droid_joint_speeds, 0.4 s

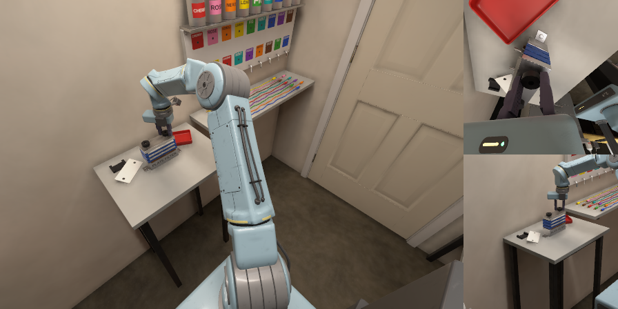R joints 36 46 39 77 -52 79 -144, 641 -152 123, 0 0 -100, -79 -62 0, 28. Torso joints 463. Base. Camera -1 127 635, 52 -50 -69, -70 -72 0

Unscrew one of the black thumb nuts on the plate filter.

[0.16, 0.16, 0.38, -0.08, -0.39, 0.20, -1.06, 1.00, 0.000, 0.000, 0.000, 0.000]
